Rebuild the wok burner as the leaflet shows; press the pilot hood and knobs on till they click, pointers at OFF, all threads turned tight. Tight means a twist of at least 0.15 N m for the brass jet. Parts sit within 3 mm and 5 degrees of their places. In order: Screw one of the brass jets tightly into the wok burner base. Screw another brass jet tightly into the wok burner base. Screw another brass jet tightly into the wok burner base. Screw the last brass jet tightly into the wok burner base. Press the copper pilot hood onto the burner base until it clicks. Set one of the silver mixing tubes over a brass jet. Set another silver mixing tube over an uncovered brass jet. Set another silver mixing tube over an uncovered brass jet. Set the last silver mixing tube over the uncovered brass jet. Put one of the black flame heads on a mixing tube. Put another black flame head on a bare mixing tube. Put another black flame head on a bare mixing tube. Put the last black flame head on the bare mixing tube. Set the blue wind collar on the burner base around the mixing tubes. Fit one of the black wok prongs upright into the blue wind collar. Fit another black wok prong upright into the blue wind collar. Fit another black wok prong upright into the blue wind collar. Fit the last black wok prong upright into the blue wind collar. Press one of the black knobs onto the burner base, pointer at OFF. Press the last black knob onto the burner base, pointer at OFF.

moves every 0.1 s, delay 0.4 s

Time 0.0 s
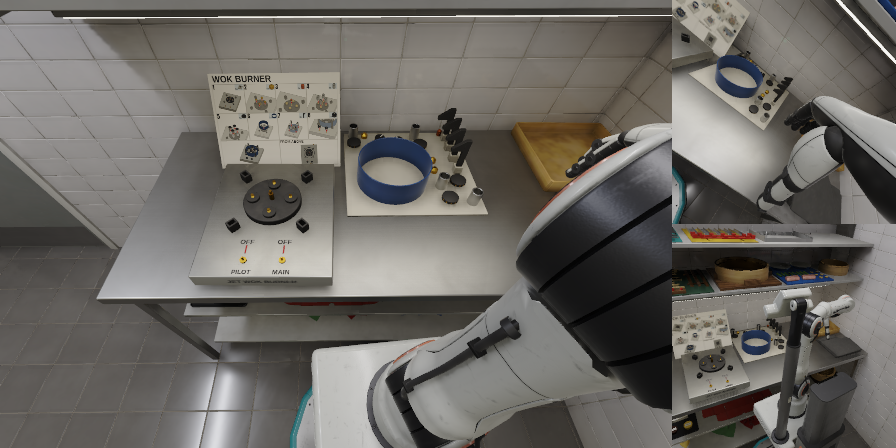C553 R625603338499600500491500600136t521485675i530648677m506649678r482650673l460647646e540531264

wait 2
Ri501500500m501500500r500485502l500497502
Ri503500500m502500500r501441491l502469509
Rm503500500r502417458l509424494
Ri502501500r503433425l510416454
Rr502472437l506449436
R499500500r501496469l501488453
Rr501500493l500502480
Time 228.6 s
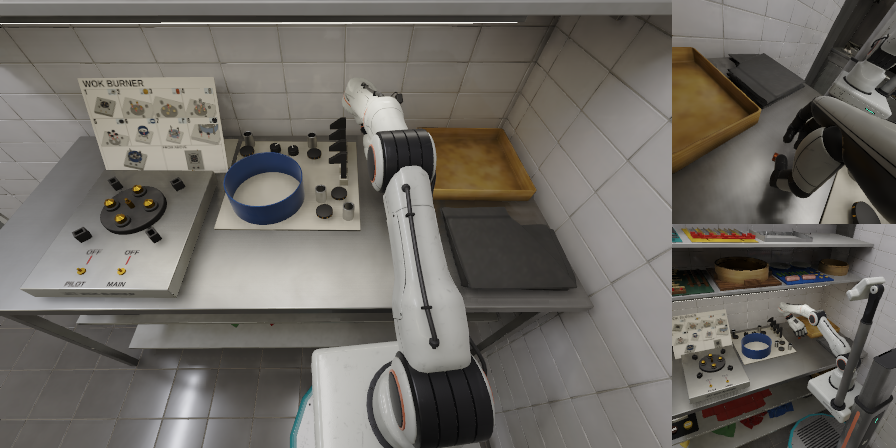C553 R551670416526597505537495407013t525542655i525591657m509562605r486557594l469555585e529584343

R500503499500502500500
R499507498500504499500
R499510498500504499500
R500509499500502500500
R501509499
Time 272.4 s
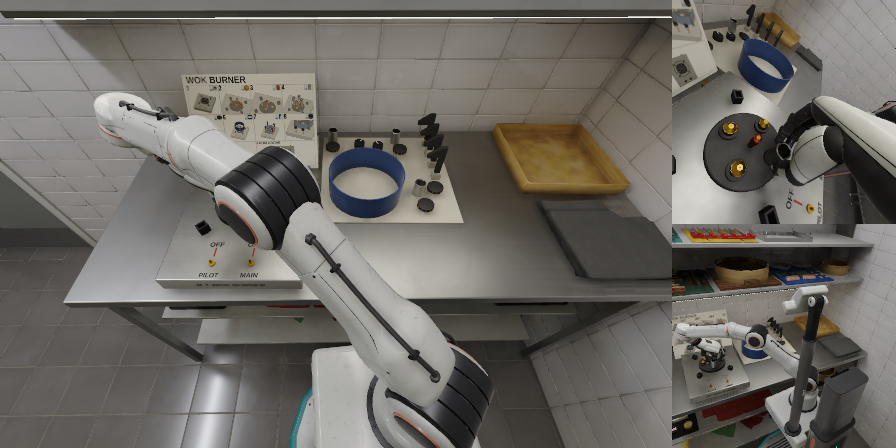C553 R435647375500600499600500499029t522540677i534590678m509591678r485560579l469559572e482567307

Rm500506500r500498505l501497508
R502499499r500497510l500499506
Rl501499503
Rr500501505l501500502
R502498499r500500503l501500502
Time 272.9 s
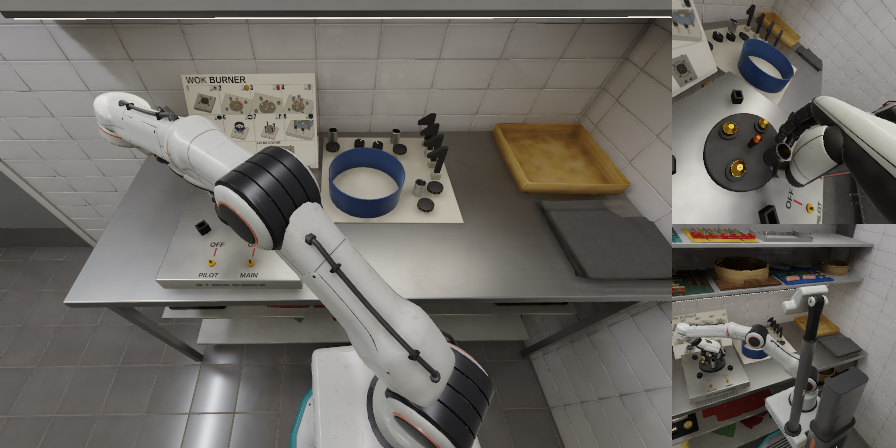C553 R435647375500600499600500499037t521537677i534595678m509596678r485560580l469559573e482567307

Rr500500503l500500502
Rl500500502
R501495499t500496500i499504500m500504500r500500502l500500502
R501489499l501500502
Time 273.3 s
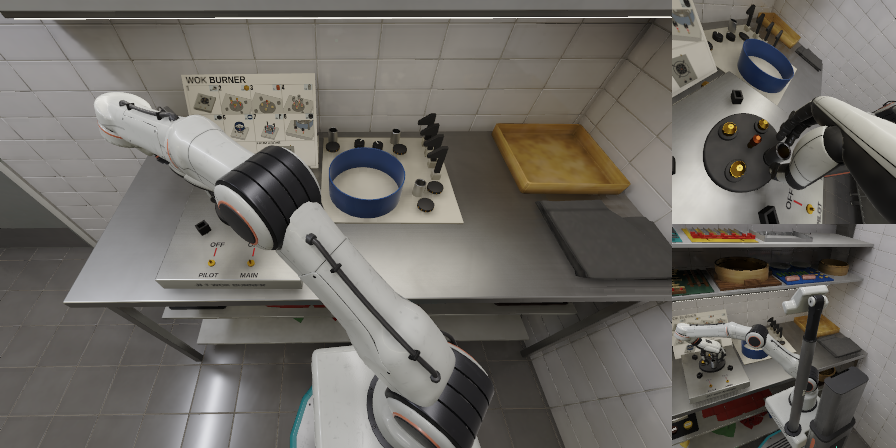C553 R435647375500600499600500499044t521534677i534599678m509599678r486558590l469557580e482567307

R504479501501501500500
R508471504502503499500l501499501
R520472511503507498500
R536484521504512496500
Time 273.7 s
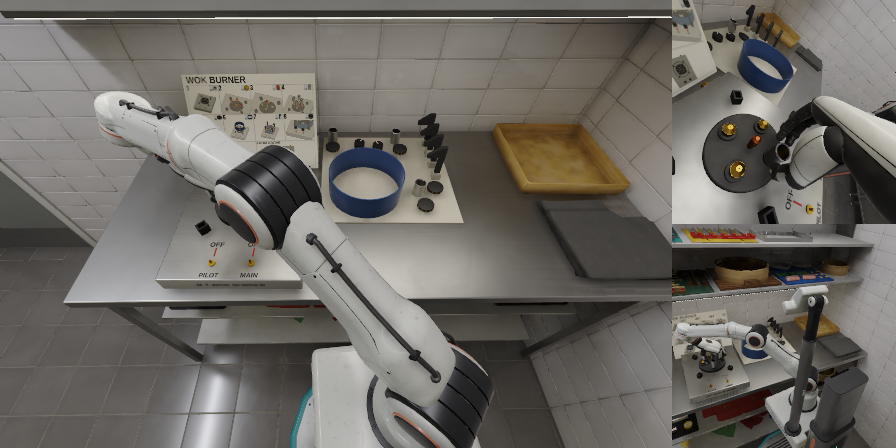C553 R436646375500600499600500499046t521533677i534600678m509600678r486558593l469557582e482567307

R547495530506513496500l500500501
R551500533506508496500
R552499534505501497500
R551498536505493498500
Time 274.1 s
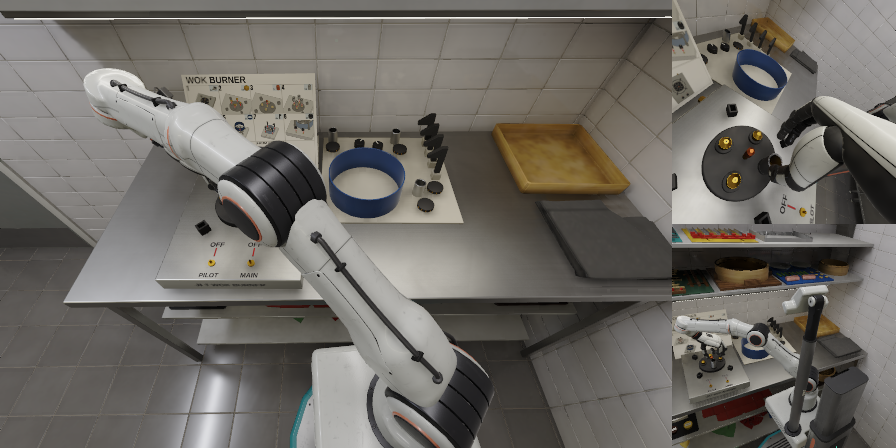C553 R439635378501600502600499494052t521530677i533603678m509603678r486558594l470556584e485565307

R551498536506488499500
R551498536506486500500
R551497538505484501500
R552497539505484501500
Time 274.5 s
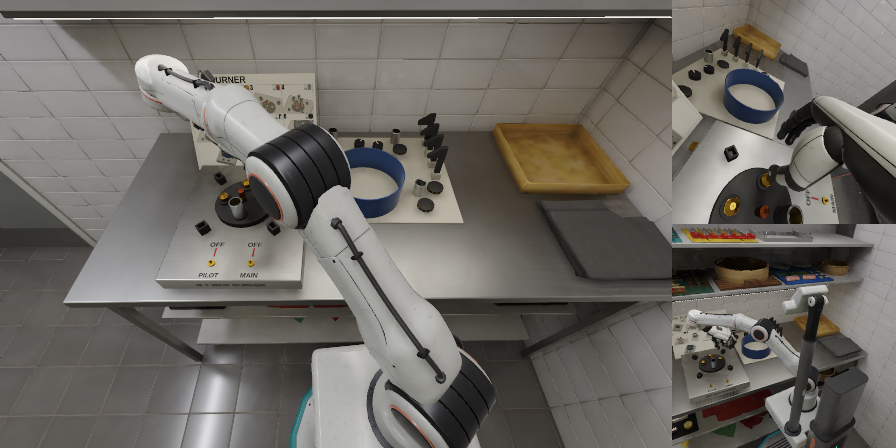C553 R460634392507599509598495483052t521530677i533603678m509603678r486558594l469556585e492562312

R552497538506484501500
R552497537506484502500
R551496539506483502500
R547497542506483503500
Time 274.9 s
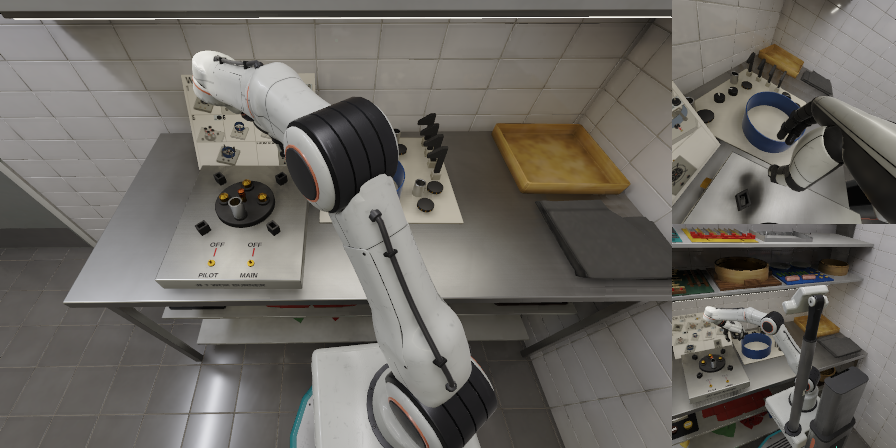C553 R482634409503599517600496503052t521530677i533603678m509603678r486558594l469556585e505552310

R537497548507483503500
R525496555508483504500
R509496558509484505500
R493496557509485505500
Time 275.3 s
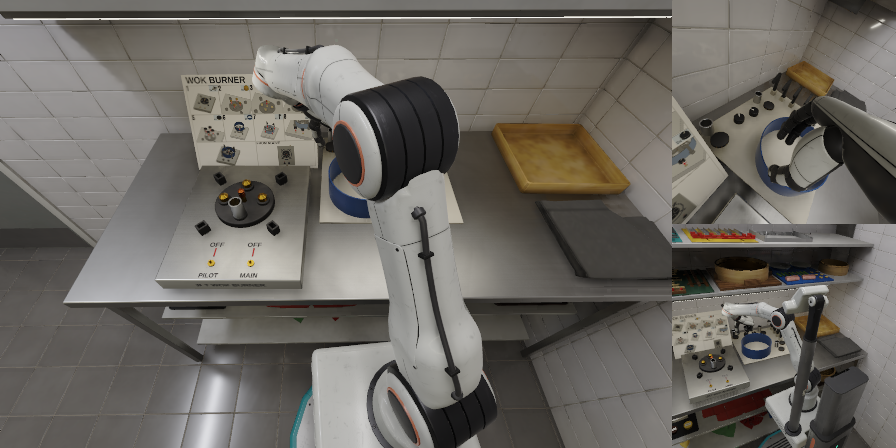C553 R503634427495597523596498527052t521530677i533603678m509603678r486558594l469556585e517546307

R481499555509487505500
R475504555509488506500
R477517548508490506500
R482533538507492505500
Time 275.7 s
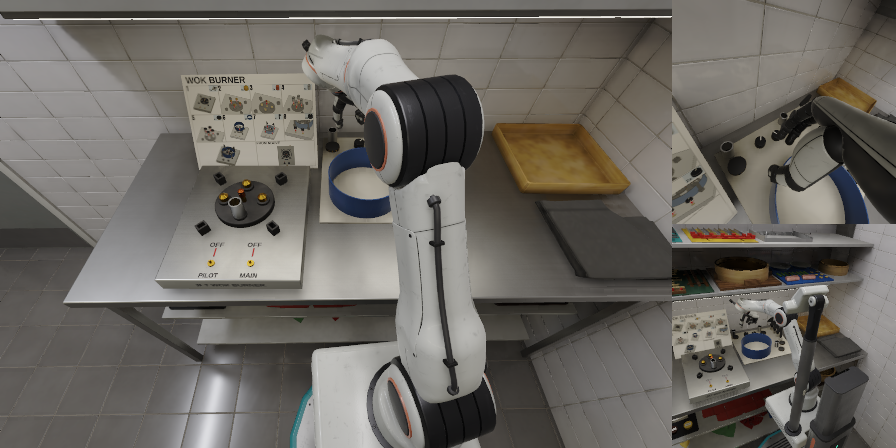C553 R513633450482594528586501550052t521530677i533603678m509603678r486558594l469556585e524549314

R488544524506495503500
R494548511504498502500
R498540503
R500528500502500501500
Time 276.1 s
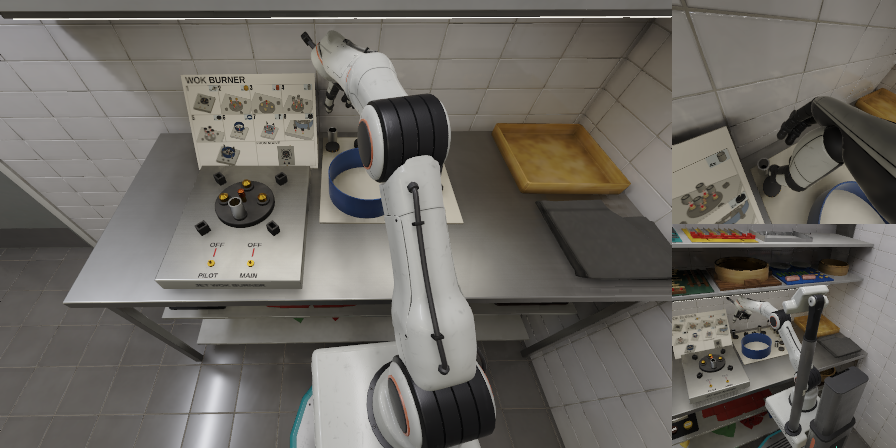C553 R503635474470590532576502565052t521530677i533603678m509603678r486558594l469556585e523562328

R500515499
hold
hold
hold
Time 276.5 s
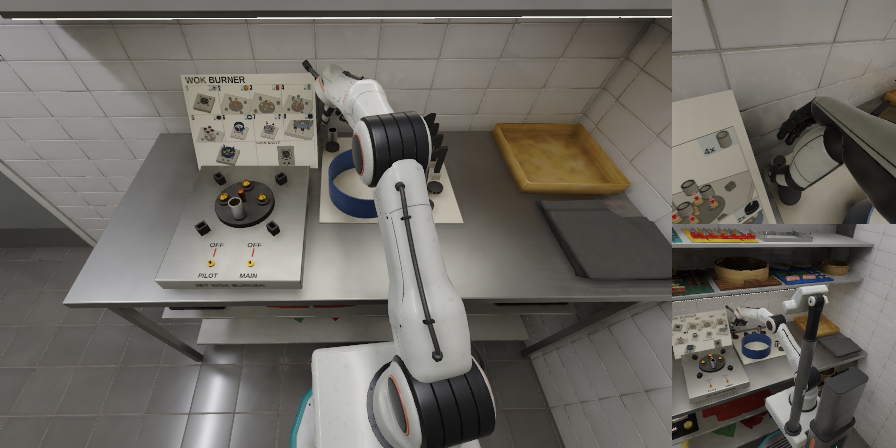C553 R499654481466587534573501569052t521530677i533603678m509603678r486558594l469556585e522572335

hold
hold
R500499499
hold
R500499499
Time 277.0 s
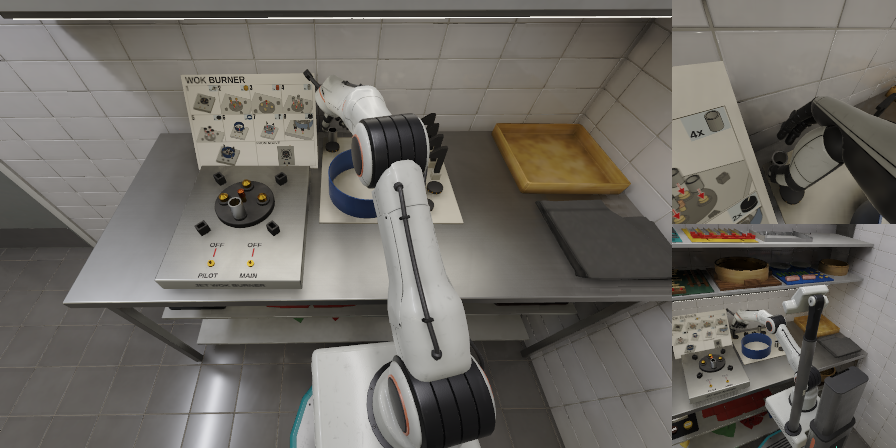C553 R499658481465587535572501569052t521530677i533603678m509603678r486558594l469556585e522573336

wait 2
R501504498t500506500i500494500m500494500
R501510497
R501515498t500505500i500494500m500494500
R500514499t500505500i500494500m500494500
R501512499t500505500i500494500m500494500
R501510499t500505500i500494500m500494500
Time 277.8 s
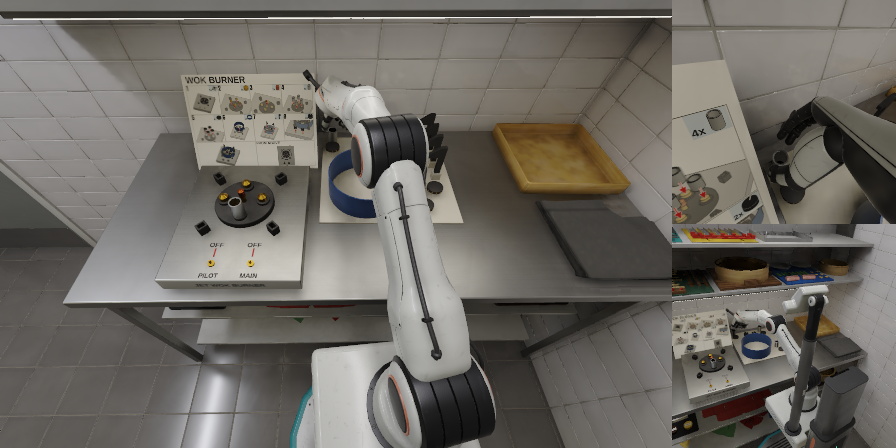C553 R499659481465587535573501569049t521531677i533602678m509602678r486558594l469556585e522573336

R501505499t500505500i500494500m500499500
Rt500503499i500498499m500498499
Rt500509497i500496498m500496498r500500497l501500497
Rt501514496i499494498m499493497r500500496l501501496
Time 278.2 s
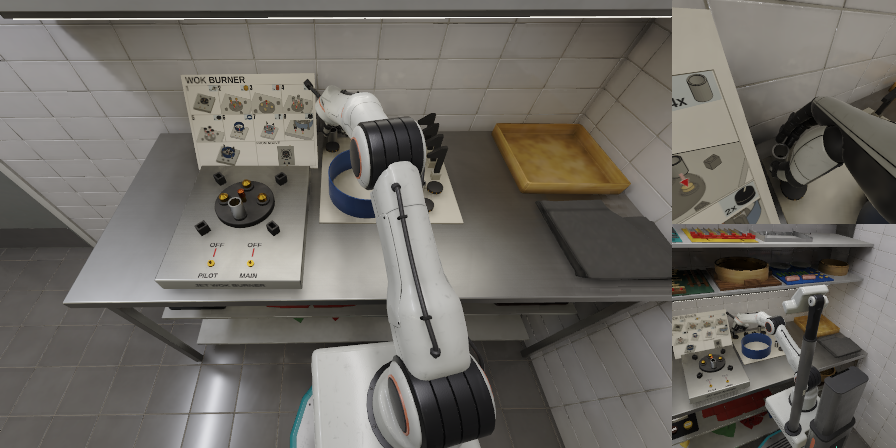C553 R499666480465587535572501569033t522539677i533593678m509593678r486558594l469556585e521575337

Rt501515496i499493498r500500496
Ri499492498m500493498r500500496l501501496
Rr500500496
Rr500501496l501501497
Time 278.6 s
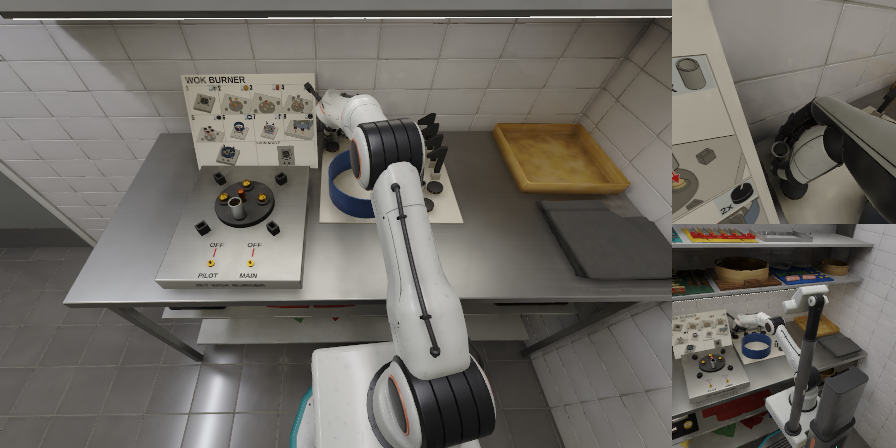C553 R499667480465587535573501569030t522540677i534591678m509592678r486558593l469556584e521576337

Rr500501496l500501497
hold
Rr500501496l500501497
hold
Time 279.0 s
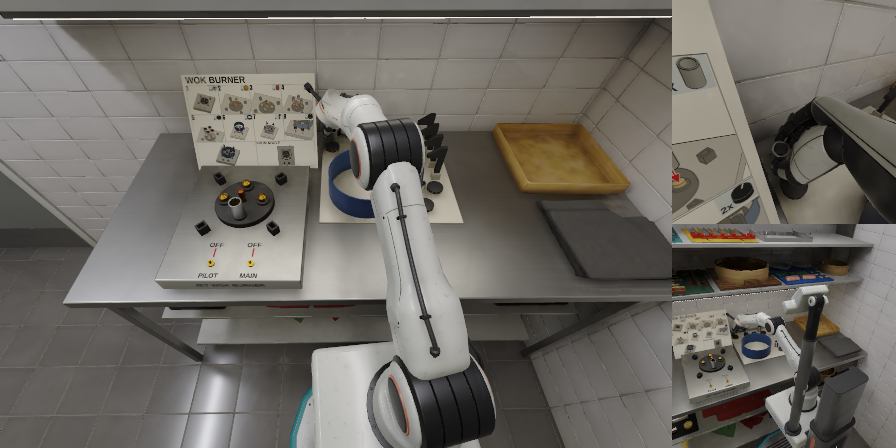C553 R499667480465587535573501569028t522541676i534591678m509591678r486557588l470557579e521576337

Rr500501497l500501497
Rr499501497
hold
Rr499502499
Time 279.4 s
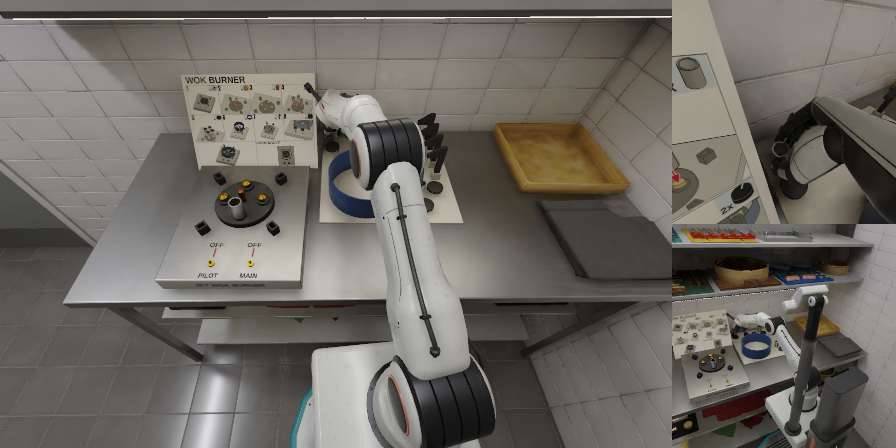C553 R499667480465587535573501569028t522541676i534591678m509591678r486558583l469558575e521576337

R501494499
R501487499
R501473499
R500458499
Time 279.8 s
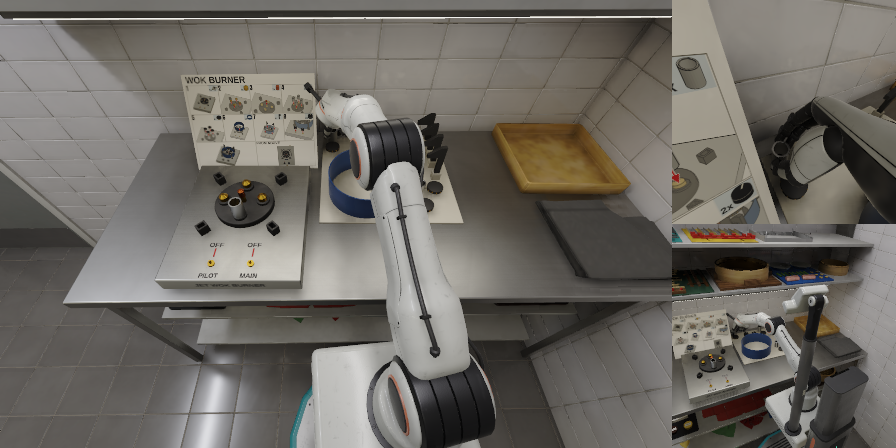C553 R499667480465587535573501569028t522541676i534591678m509591678r485560580l469559572e521576337

R500444498
R500437497500500500500
R500438489
R498443476
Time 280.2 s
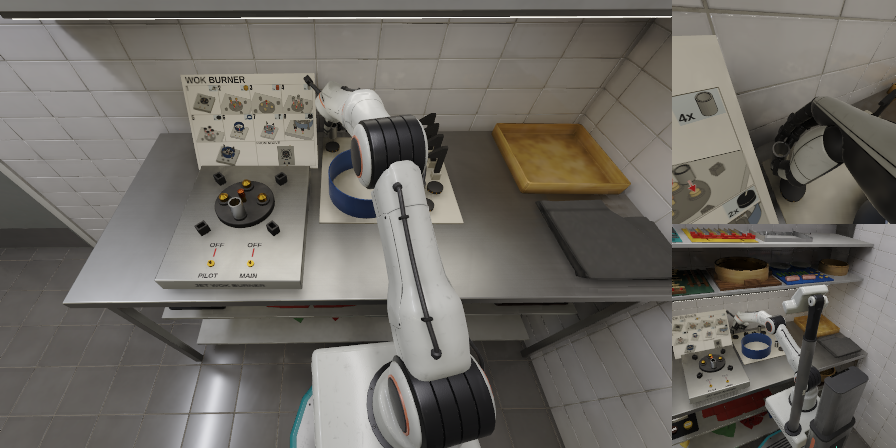C553 R499660480465587536573501569028t521541676i534590678m509591678r485561580l469560572e522574336

R497458463
R496475455t503514497i498492498
R495490451499501500500
R495499448
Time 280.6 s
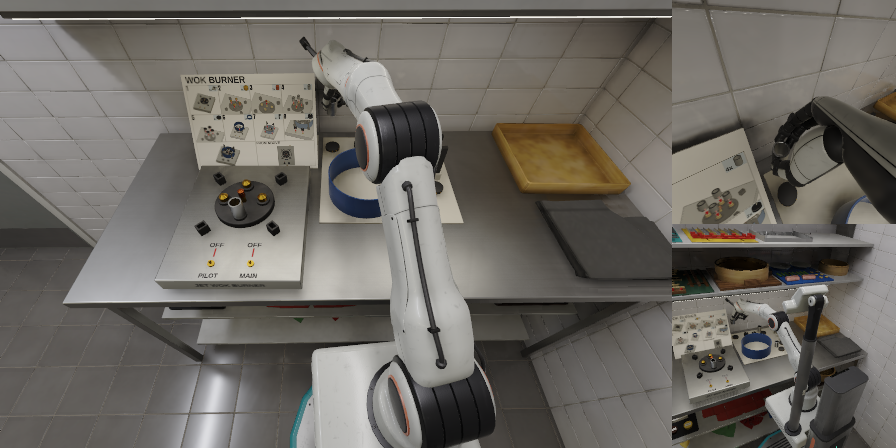C553 R499634477465587536573501569028t521541676i534590678m509591678r485561580l469560572e523565330

R495503445
R495505442
R493505438
R493506435498501500500
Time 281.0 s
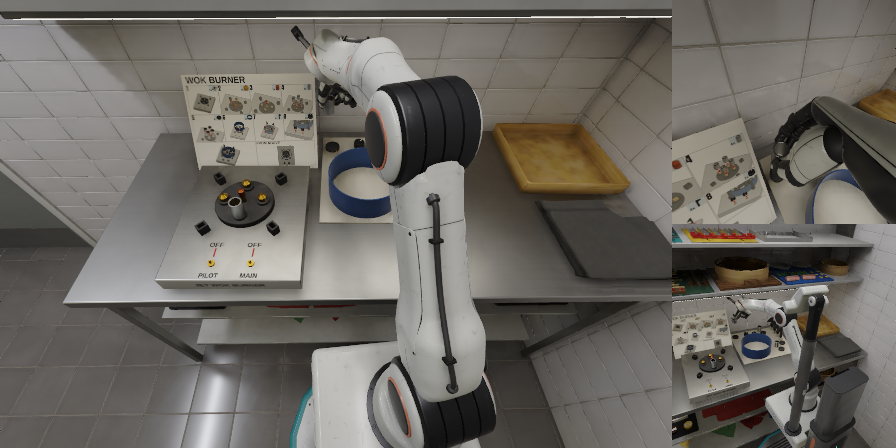C553 R496625458466586537574500568028t522541676i534591678m509591678r485561580l469560572e524549314

R494506434
R493506434
R489506436498500500500
R482508437
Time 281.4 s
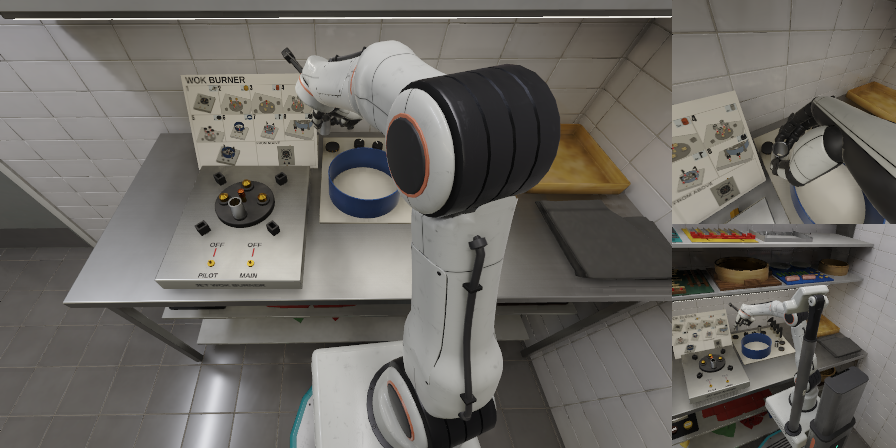C553 R494626433466586538574500567028t522541676i534591678m509591678r485561580l469560572e526538295

R470510447498501500500
R455511462
R443512481
R438511499498500500500
